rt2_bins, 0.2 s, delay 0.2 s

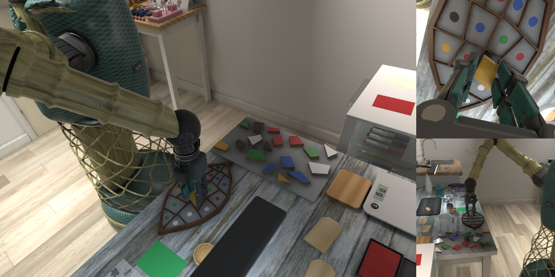R 600 -398 55, 0 0 -100, 99 -14 0, 31. Camera 868 -811 668, -34 68 -65, 93 36 -10

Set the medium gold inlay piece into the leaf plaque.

0 128 128 124 128 128 128 199
